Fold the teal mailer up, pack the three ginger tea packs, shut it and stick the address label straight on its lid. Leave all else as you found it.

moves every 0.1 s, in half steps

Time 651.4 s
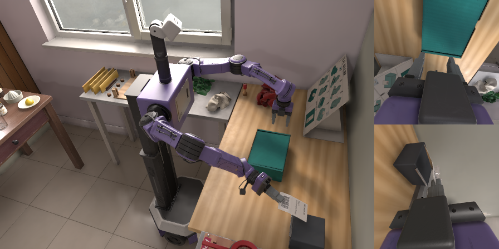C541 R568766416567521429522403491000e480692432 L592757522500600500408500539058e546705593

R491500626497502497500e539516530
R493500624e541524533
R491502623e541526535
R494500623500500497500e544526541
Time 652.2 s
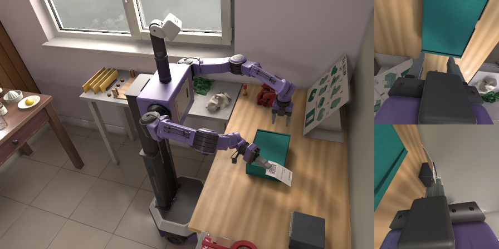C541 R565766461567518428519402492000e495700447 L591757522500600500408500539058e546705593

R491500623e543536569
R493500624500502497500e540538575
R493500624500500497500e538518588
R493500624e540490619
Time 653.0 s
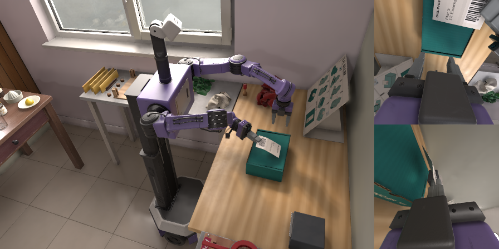C541 R562766504566516427517402494000e507703482 L592757523500600500408500539058e546705593

hold
hold
hold
R501528499503502503500 L500500503500500500486
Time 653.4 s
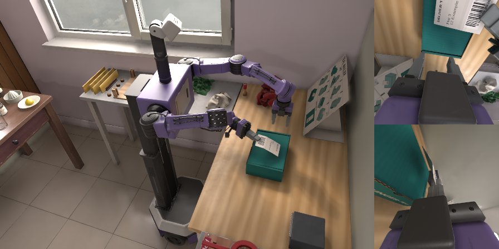C541 R562766504567516427516402494000e507704482 L591757522500600500408500539058e546705593

R501554499503502506500 L497502497
R500562497503502506500e500548503 L483520467
R500546497 L467538432500498500500
R500534497501500501500 L455554408
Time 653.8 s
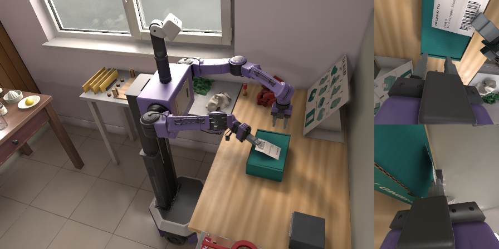C541 R562775504565518427519402492000e508710483 L589760518500600500408500539044e546706589

R500528497 L452556402e480526420
R499528499e498514504 L452560408e473534418
R500526500e498520504 L458566419
R501518501 L471580442
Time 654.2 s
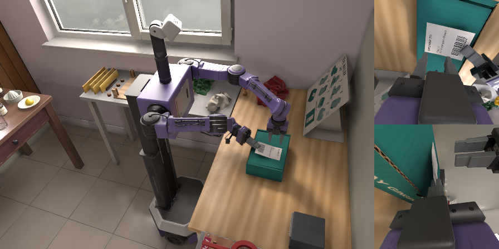C541 R562780504565519427519402492000e507714484 L581770501500600501408499538044e541711575

L483590467
R500502500 L493576487
R500500500 L500552497
L501524501
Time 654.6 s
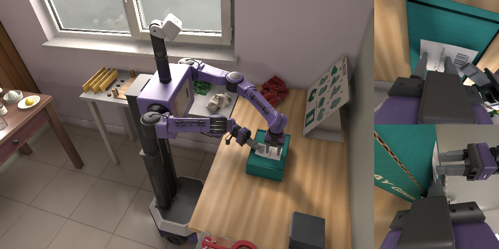C541 R562782504565519427519402492000e507715484 L579783497500600500408500538045e538717569

hold
L501512501
hold
hold
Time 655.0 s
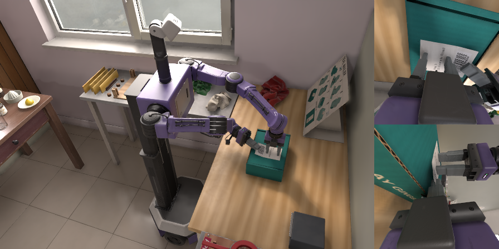C541 R562782504565520427520402491000e507715484 L579783497499600500408499538044e538717569

R499492501499500499510
R491490503499500499509
R469490510
R446490512501500501500
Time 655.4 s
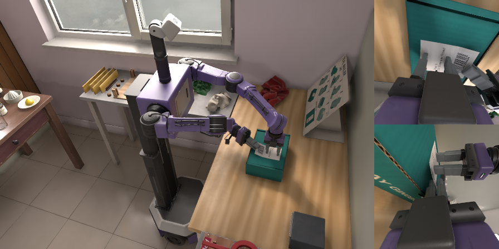C541 R560780504565519427520402492008e507714484 L578784497500600500408500538044e538717569

R434478493504500507500e502454485
R435468462507500516500 L504506502
R439456431511502523500e488414426 L506488500
R436448414512502527500 L500472503
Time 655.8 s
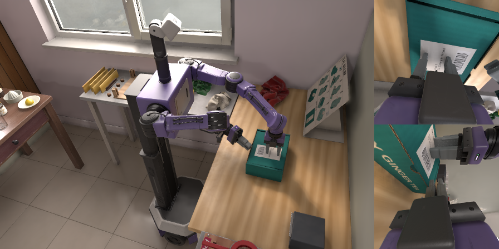C541 R549775500564527428527404489008e507704478 L579784497500600500408500538044e538717569

R437444409512502530500 L467470514e524486546
R435444416510502529500 L428484531e537490575
R453460440506502519500 L430504533
L458518523
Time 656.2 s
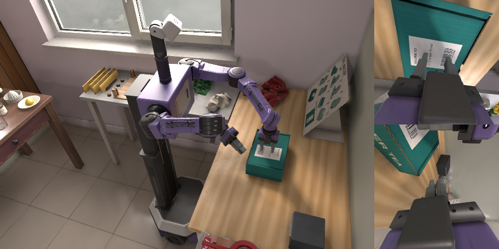C541 R538766485558542430542411482008e499691458 L570780500501600500408501538044e543715579

R495496491 L490526507
L500528500
L500504500
L500478500
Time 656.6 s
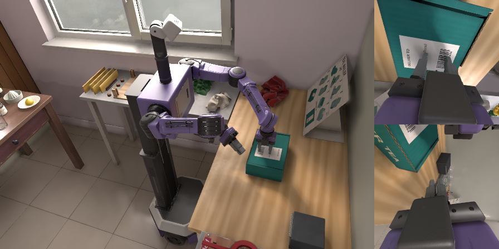C541 R538765484558542430543411482008e499690457 L569784501500600500408500538044e543716580

L516476493
R500500500501500501500 L537488484
R500500500 L536512486e486518464
L522530491
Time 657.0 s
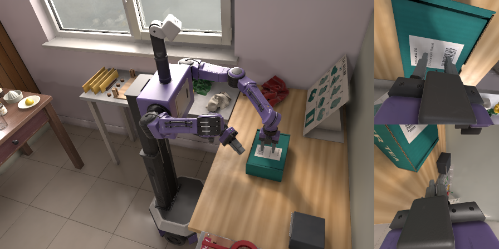C541 R537765484557543430543412482008e499690457 L573781499500600500408500538044e541715576

L503528497
L499512501
L499488501
L500464500
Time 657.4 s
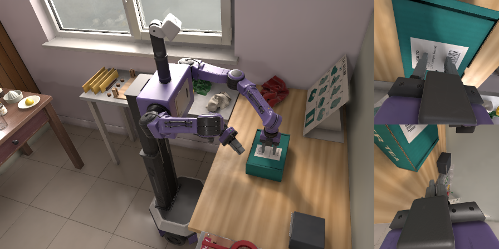C541 R537765484557543430543412482008e499690457 L574784499500600500408500538044e541717575

L500460500
hold
L497492503
hold
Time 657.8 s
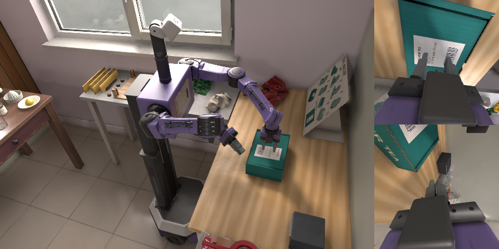C541 R537765484557543430543412482008e499690457 L574779499500600500408500538044e541714576

hold
hold
hold
hold
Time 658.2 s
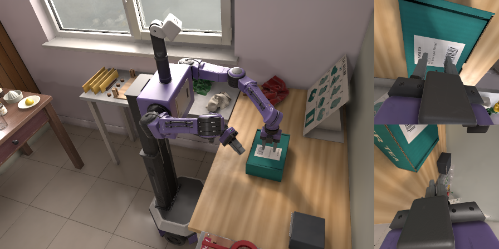C541 R537765484557543430544412482008e499690457 L574779499500600500408500538044e541714576

hold
hold
R500500500500500500540 L500478506500500500536
R500500500500500500540 L501456518
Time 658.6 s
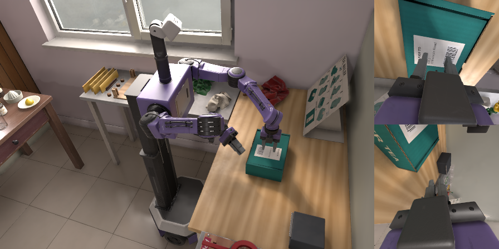C541 R537765484557543430544412482026e499690457 L574778499500600500408500538052e542714576

R500500500500500500540 L505440550e522472559
R499500501500500500531 L510442584e528474592
L513448611e526478616
L514452621
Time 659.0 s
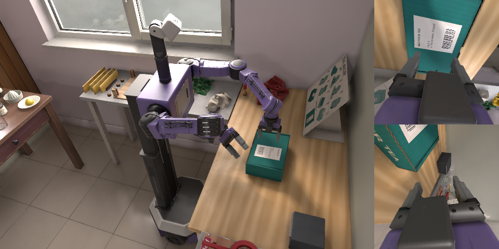C541 R537765484557543430544412481080e499690457 L575768511501600500408501538080e546709590

R501498501 L514454624
L513456622e500474615
L513456622e493484610
L512458615
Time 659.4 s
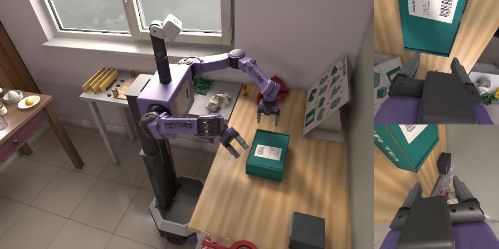C541 R537765484557543430544412481080e499690457 L577760533501600500408501538080e547704611

L508470582
hold
hold
hold
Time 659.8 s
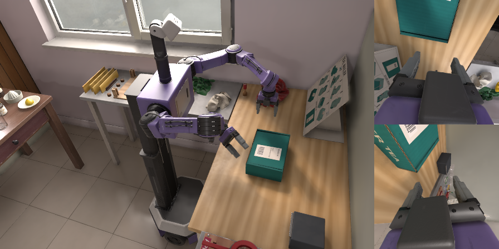C541 R537765485557543430544412482080e499690457 L578756543500600500408500538080e545703620

hold
hold
L500500503
hold
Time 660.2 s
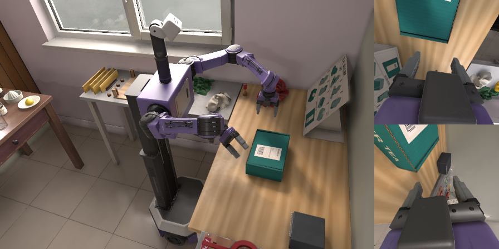C541 R537765484557543430544412482080e499690457 L578756543500600500408500538080e545703620

hold
hold
hold
hold
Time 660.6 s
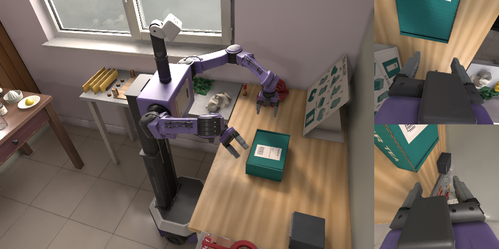C541 R537765484557543430544412481080e499690457 L578756543500600500408500538080e545703620

hold
hold
hold
hold
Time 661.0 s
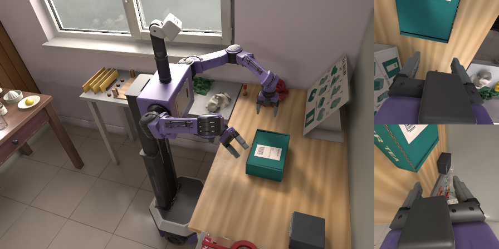C541 R537765484557543430544412481080e499690457 L578756543500600500408500538080e545703620

hold
hold
hold
hold
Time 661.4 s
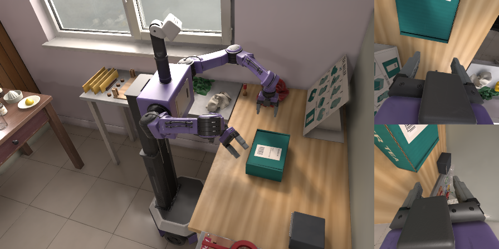C541 R537765484557543430544412481080e499690457 L578756543500600500408500538080e545703620

done
